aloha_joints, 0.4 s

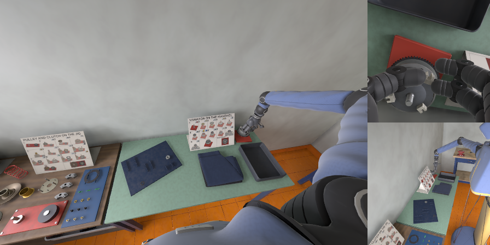R joints 86 71 -116 76 -59 7 4, 667 -783 918, 2 3 -100, -4 100 3, 9, tips 0 -16 159, 15 17 165, -15 14 161. Torso joints 914. Base. Camera 135 -35 1734, 69 -21 -69, -29 -96 -1
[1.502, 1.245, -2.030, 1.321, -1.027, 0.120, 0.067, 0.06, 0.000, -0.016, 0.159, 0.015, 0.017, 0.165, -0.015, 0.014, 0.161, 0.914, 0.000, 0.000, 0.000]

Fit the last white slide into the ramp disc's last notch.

[1.486, 1.207, -2.026, 1.239, -1.015, 0.144, 0.039, 0.00, 0.000, -0.013, 0.157, 0.015, 0.017, 0.165, -0.015, 0.010, 0.159, 0.914, 0.000, 0.000, 0.000]
